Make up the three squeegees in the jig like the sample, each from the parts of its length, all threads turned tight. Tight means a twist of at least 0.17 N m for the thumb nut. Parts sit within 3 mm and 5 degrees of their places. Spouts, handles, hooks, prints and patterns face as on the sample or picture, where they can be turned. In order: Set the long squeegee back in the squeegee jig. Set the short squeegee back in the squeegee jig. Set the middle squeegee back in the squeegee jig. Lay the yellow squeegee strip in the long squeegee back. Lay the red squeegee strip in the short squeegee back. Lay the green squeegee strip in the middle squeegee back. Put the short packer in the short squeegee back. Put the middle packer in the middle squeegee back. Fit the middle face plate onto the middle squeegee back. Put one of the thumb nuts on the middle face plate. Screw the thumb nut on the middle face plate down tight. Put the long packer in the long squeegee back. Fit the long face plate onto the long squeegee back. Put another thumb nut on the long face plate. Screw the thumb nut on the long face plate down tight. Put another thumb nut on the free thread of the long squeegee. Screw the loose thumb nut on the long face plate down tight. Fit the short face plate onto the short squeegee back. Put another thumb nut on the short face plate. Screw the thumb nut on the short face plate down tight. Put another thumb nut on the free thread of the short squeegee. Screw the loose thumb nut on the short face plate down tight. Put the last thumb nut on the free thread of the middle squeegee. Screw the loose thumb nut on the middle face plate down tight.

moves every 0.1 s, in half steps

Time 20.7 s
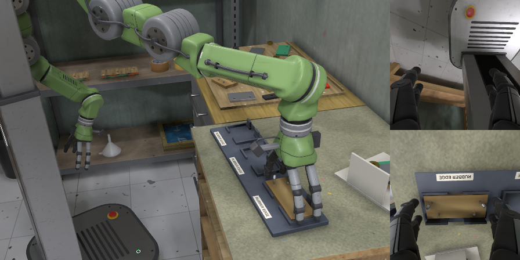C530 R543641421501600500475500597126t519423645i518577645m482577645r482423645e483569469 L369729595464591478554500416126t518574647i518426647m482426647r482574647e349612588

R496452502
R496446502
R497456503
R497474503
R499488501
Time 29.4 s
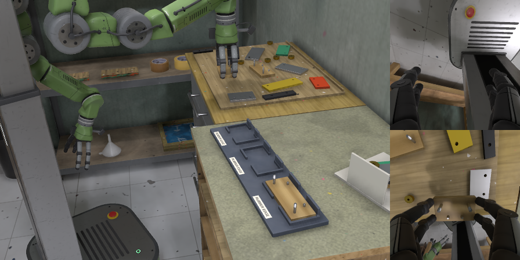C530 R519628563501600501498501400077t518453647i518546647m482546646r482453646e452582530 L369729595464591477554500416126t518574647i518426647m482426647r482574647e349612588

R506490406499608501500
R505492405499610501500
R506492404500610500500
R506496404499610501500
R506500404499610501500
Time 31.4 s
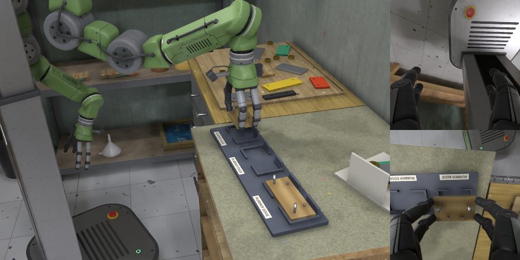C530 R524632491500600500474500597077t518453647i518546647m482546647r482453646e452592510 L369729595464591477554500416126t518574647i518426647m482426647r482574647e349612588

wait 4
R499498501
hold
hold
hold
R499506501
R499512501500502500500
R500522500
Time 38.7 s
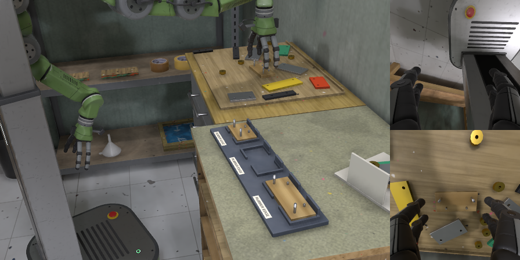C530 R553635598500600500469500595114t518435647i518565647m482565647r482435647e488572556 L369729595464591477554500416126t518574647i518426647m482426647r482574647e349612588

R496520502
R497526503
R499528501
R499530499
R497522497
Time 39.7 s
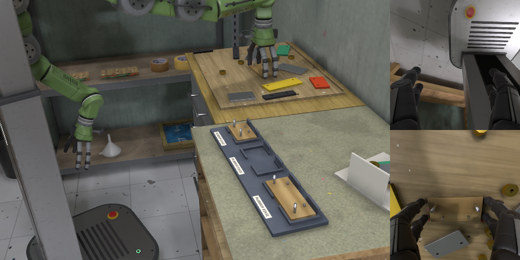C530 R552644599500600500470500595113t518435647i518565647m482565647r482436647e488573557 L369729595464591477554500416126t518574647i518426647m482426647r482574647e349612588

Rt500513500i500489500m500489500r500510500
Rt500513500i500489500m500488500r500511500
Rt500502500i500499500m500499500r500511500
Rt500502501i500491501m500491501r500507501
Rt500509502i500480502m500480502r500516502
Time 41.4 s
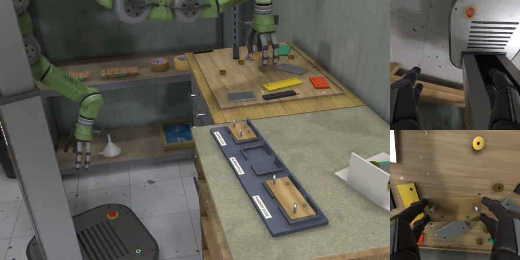C530 R551631594500600500470500595100t518441647i518558647m482558647r482441647e486574554 L369729595464591477554500416126t518574647i518426647m482426647r482574647e349612588

R485486408
R483488382500502500500
R481490366
R478490360
R478492360
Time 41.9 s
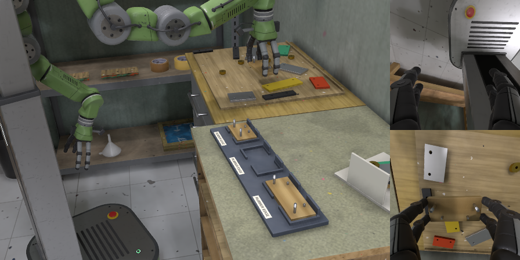C530 R547628563501600501471499596100t518441647i518558647m482558647r482441647e478584538 L369729595464591477554500416126t518574647i518426647m482426647r482574647e349612588

R480494359497502503500
R480496359
R480498359499502501500
R480500356
R478500358
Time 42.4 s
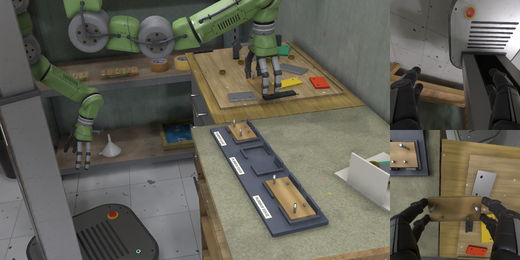C530 R542627527500600501472499596100t518441647i518558647m482558647r482441647e469587521 L369729595464591477554500416126t518574647i518426647m482426647r482574647e349612588

R478504358497502500500
R480506359
R480508359
R480508359499502501500e493492452
R480510362e496492452
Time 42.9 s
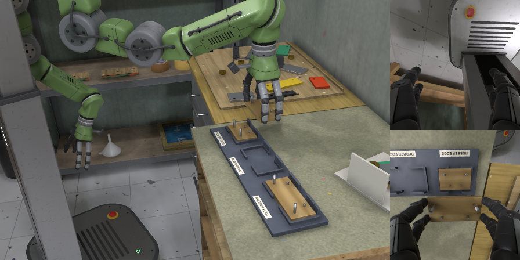C530 R537629491500600501474499596100t518441647i518558647m482558647r482441647e465587509 L369729595464591477554500416126t518574647i518426647m482426647r482574647e350611588

R480512365e500494450
R480514376e502498455
R482510392e505494457
R487506415497502500500
R490502438
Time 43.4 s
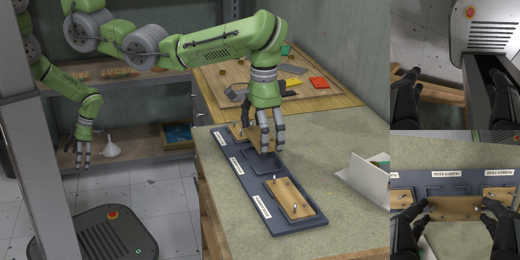C530 R533632463500600501474499597100t518441647i518558647m482558647r482441647e466585497 L369729595464591478554500416126t518574647i518426647m482426647r482574647e350611588

R492502462
R495500482
hold
R499498499
hold
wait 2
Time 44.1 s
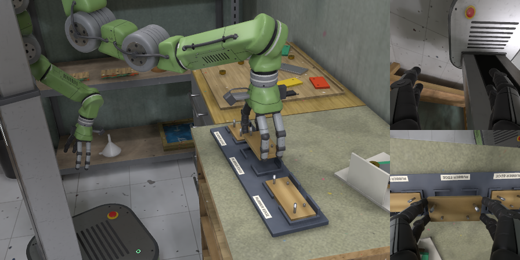C530 R533632458500600500475500597100t518441647i518558647m482558647r482441647e466585494 L369729595464591478554500416126t518574647i518426647m482426647r482574647e350611588

hold
R497498503
R497498506
hold
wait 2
R496504502
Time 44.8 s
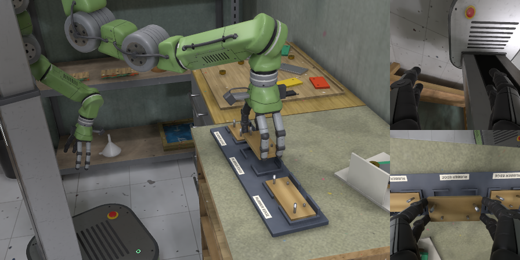C530 R532633459500600500475500597100t518441647i518558647m482558647r482441647e466585495 L369729595464591478554500416126t518574647i518426647m482426647r482574647e350611588

R496510502
R497520503500498500500
R499526501
R497530503
R499528501
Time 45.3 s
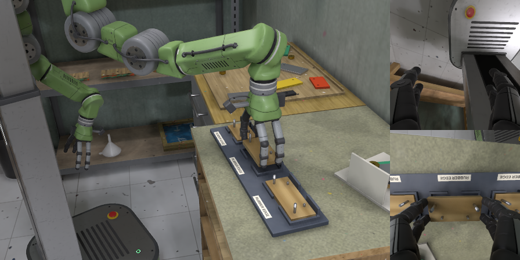C530 R532638459500600500474500596100t518441647i518558647m482558647r482441647e465588495 L369729595464591478554500416126t518574647i518426647m482426647r482574647e350611588

R499524501
R497516500
hold
hold
R497500503
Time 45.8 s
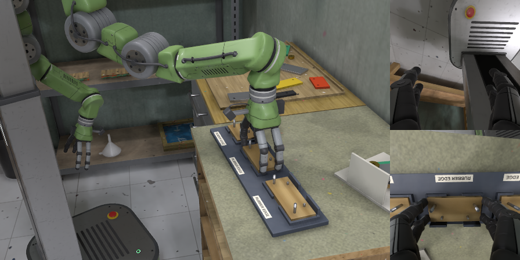C530 R532642459500600500474500597100t518441647i518558647m482558647r482441647e465590495 L369729595464591477554500416126t518574647i518426647m482426647r482574647e350611588

hold
Rt500512501i500482501m500481501r500521501
Rt500504501i500494501m500494501r500507501
Rt500499500i500501500m500501500r500499500
Rt500499500i500501500m500501500r500499500
Rt500498500i500502500m500502500r500498500
Rt500498500i500502500m500502500r500498500
Rt500495500i500504500m500505500r500496500
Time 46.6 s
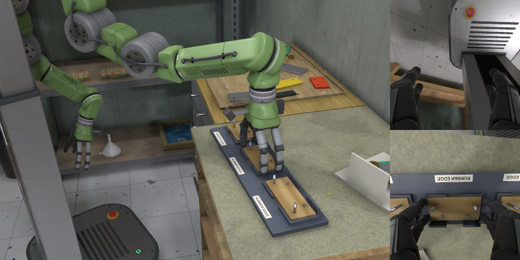C530 R532642459500600500474500596107t518438647i518561647m482561647r482438646e465590495 L369729595464591477554500416126t518574647i518426647m482426647r482574647e350611588

Ri500504500m500504500r500496500
hold
Rt500501500r500499500
Rt500501500r500501500
R497488500r500501500
R497478500
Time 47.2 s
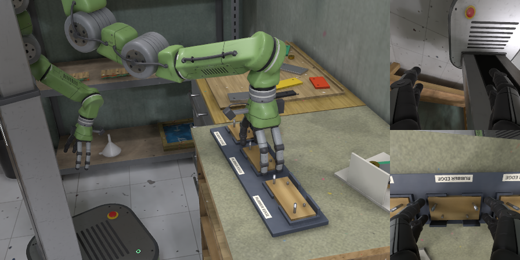C530 R532641459500600500474500596113t518435647i518564647m482564647r482436647e465590495 L369729595464591478554500416126t518574647i518426647m482426647r482574647e350611588

R499460501
R499448501
R499450501
R499464501
R499480501
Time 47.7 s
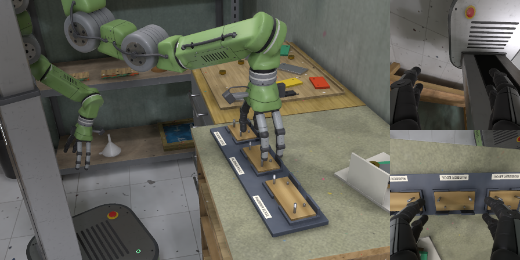C530 R532631459500600500474500596113t518435647i518564647m482564647r482436647e466585495 L369729595464591477554500416126t518574647i518426647m482426647r482574647e350611588

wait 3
Rt500499500i500502500m500502500r500498500
Rt500496500i500505500m500505500r500495500
Rt500493500i500507500m500508500r500492500
Rt500492500i500507500m500508500r500493500
Ri500505500m500505500r500495500
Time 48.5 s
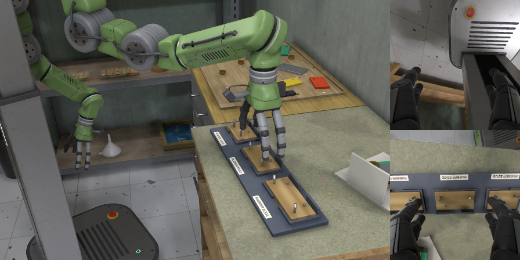C530 R532631459500600500474500596126t518428647i518572647m482572647r482428646e466584495 L369729595464591478554500416126t518574647i518426647m482426647r482574647e350611588

hold
hold
hold
R499498504t500504500i500497500m500497500r500504500
R500498511t500509500i500491500m500491500r500509500
R506496525t500512500i500488500m500488500r500512500
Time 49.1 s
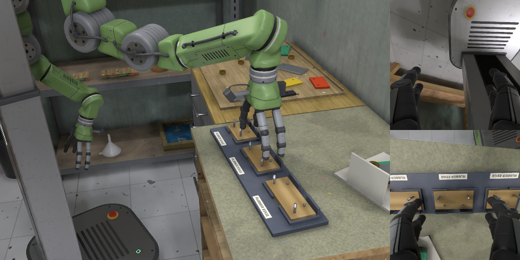C530 R533631461500600500474500597120t518432647i518568647m482568647r482432647e466584495 L369729595464591478554500416126t518574647i518426647m482426647r482574647e350611588

R511494541t500510500i500489500m500489500r500512500
R516490562500498500500t500508500i500489500m500489500r500512500
R520490577500496500500t500506500i500489500m500489500r500512500
R525492587t500505500i500489500m500489500r500512500
R525492590501496499500t500505500i500489500m500489500r500512500
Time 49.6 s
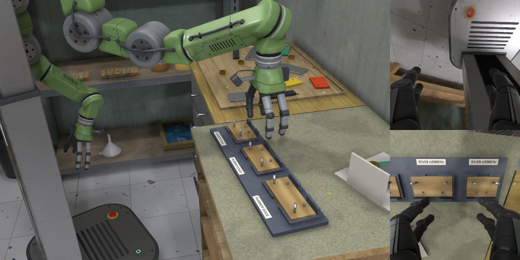C530 R538629479500600500472500596092t518444647i518552647m482552647r482450647e467585502 L369729595464591478554500416126t518574647i518426647m482426647r482574647e350611588

R526492591501496499500t500507500i500489497m500489497r500512495
R523492591500496500500t500508500i500489493m500489493r500512490
R525494590500496500500t500509500i500488488m500488488r500513485
R525496590501496499500t500509497i500489486m500489486r500504493
R525496590501496499500t500509493i500496493m500496493r500503493
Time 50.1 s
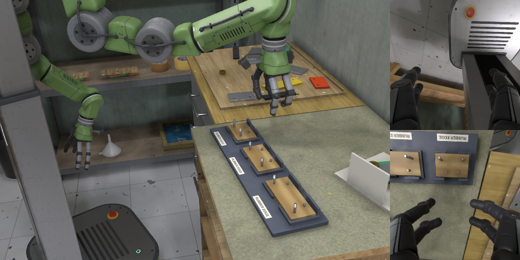C530 R545628502500600500468500595060t518457646i518533634m482533634r482466634e471585510 L369729595464591477554500416126t518574647i518426647m482426647r482574647e350611588

R525498590t500509490i500497495m500497495r500501497
R525500590500496500500t500509489
R525502590t500504494i500499498
R525502590501496499500t500502495
R525504590501496499500t500502496
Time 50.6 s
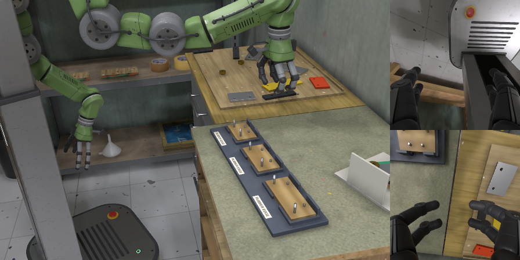C530 R552629525500600499465501594050t518466634i518532631m482531631r482468631e477584519 L369729595464591477554500416126t518574647i518426647m482426647r482574647e350611588

R525504590501496499500t500502500i500497499m500497499r500503499
R525506590501496499500t500504501i500492497m500493497r500508497
R523508591501496499500t500501499i500501500m500501500r500500499
R523510591501496499500i500502501
R525510587r500495501
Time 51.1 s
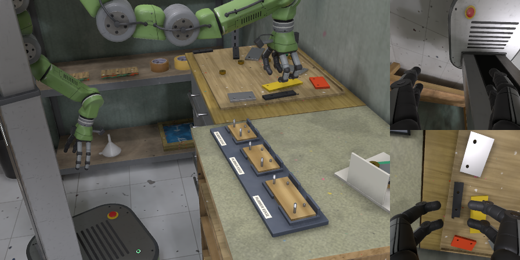C530 R559631549500600499462500593046t518469631i518530630m482531631r482470630e485581530 L369729595464591477554500416126t518574647i518426647m482426647r482574647e350611588

R523510583501496499500
R520508575i500501500r500499501
R517508563
R511504546501498499500
R506502531
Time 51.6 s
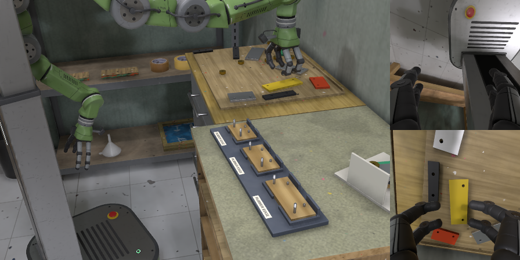C530 R564634566500600500460500592047t518468631i518532631m482532631r482468631e492576540 L369729595464591477554500416126t518574647i518426647m482426647r482574647e350611588

R503500517
R502500507
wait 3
R497498500
hold
hold
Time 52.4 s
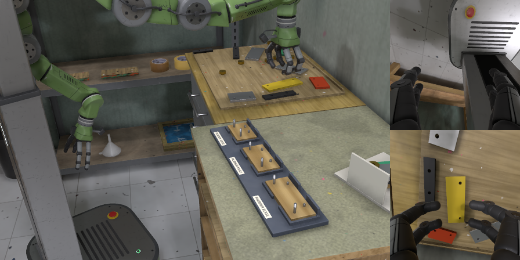C530 R565634567500600500460500592047t518468631i518532631m482532631r482468631e492575541 L369729595464591477554500416126t518574647i518426647m482426647r482574647e350611588

R497498497
hold
hold
hold
R499504501
R499510504
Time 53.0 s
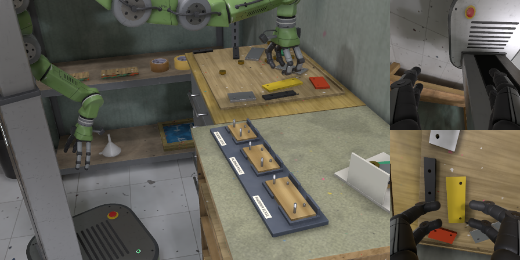C530 R565635567500600500460500592047t518468631i518532631m482532631r482468631e492575541 L369729595464591477554500416126t518574647i518426647m482426647r482574647e350611588

R499520504
R497526503
R497534500
R500534500
R499534499
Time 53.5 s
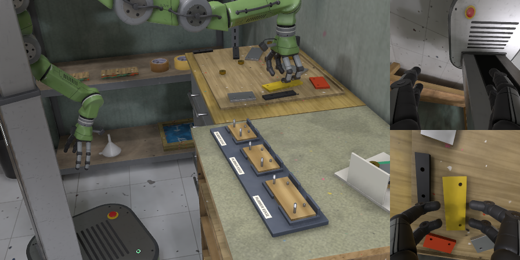C530 R565642568500600500460500592047t518468631i518532631m482532631r482468631e493576541 L369729595464591477554500416126t518574647i518426647m482426647r482574647e350611588

R497530500
R497524500
R497514500
R497506500
hold
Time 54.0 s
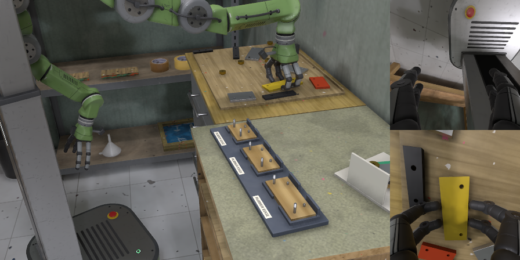C530 R565648568500600500460500592047t518468631i518532631m482532631r482468631e493577541 L369729595464591477554500416126t518574647i518426647m482426647r482574647e350611588

hold
hold
Rt500505500i500494500m500495500r500505500
Rt500510500i500489500m500489500r500511500
Rt500510500i500488500m500488500r500512500
Rt500501499i500498499m500499499r500501499
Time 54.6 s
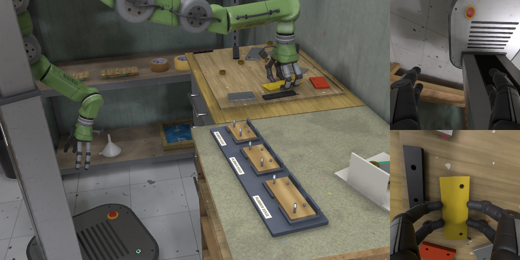C530 R565647568500600500460500592039t518473633i518528633m482528632r482473632e493577541 L369729595464591477554500416126t518574647i518426647m482426647r482574647e350611588

Rt500504496i500493495m500494496r500505496
Ri500492495m500493495r500506496
R499500499t500506497r500507497
Ri500491497m500492497r500508497
Rt500507498i500490497m500491497r500509497
Rt500507497i500489495m500490496r500510496
R497496500
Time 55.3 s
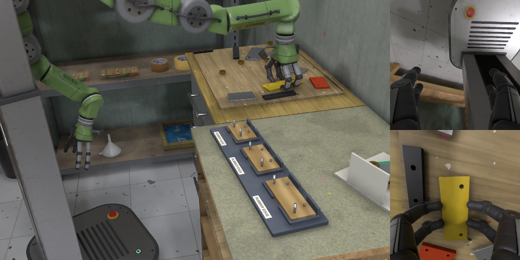C530 R565648568500600500460500592040t518472631i518528631m482528630r482472630e493577541 L369729595464591477554500416126t518574647i518426647m482426647r482574647e350611588

Rt500509497i500487495m500488496r500512496
hold
R499496499
R499494499
hold
R497494500
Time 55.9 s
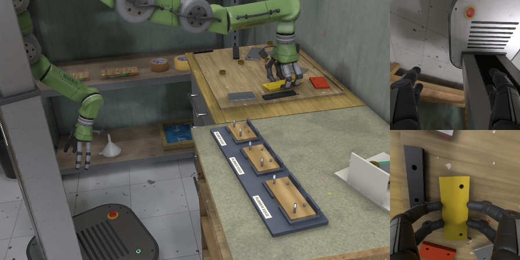C530 R565647568500600500460500592040t518472631i518528631m482528630r482473631e493577541 L369729595464591477554500416126t518574647i518426647m482426647r482574647e350611588

R497492500
R497486500
R497478500
R499466499
R499452499
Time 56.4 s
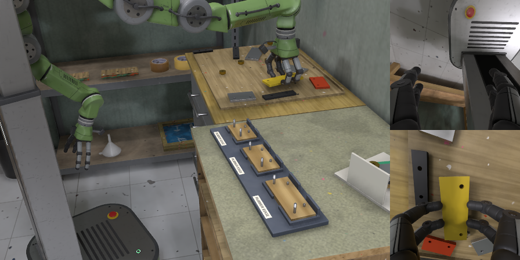C530 R565642568500600500460500592040t518472631i518528631m482528630r482473631e493577541 L369729595464591477554500416126t518574647i518426647m482426647r482574647e350611588

R496446496500502500500
R494446492500504500500
R492454476500508500500
R489468454500514500500e490500476 Le500502500
R484482424499524501500e484516462
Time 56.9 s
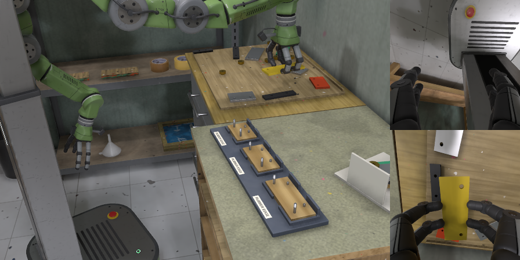C530 R564631561501600500467500595040t518472631i518528631m482528630r482473631e491576538 L369729595464591477554500416126t518574647i518426647m482426647r482574647e349611588

R479488397500534503500e478524448 Le500504500
R475490379501542501500e472528440 Le500504500
R473490366500544500500
R471492362499546501500
R471494362499546501500
